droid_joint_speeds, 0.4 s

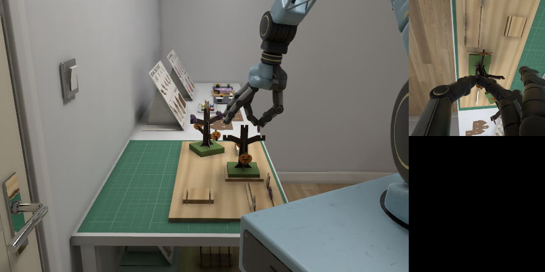R joints 31 38 17 97 -6 41 -78, 754 -195 212, 12 9 -99, 43 89 14, 0, tips 0 -12 175, 30 98 175, 0 8 177, -30 98 175. Torso joints 585. Camera -169 453 538, 85 -42 -32, -45 -89 0

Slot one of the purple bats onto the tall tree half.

[-0.03, 0.44, -0.03, -0.82, 0.02, 0.89, -0.05, 1.00, 0.000, 0.000, 0.000, 0.000, 0.000, 0.000, 0.000, 0.000, 0.000, 0.000, 0.000, 0.000, 0.000]
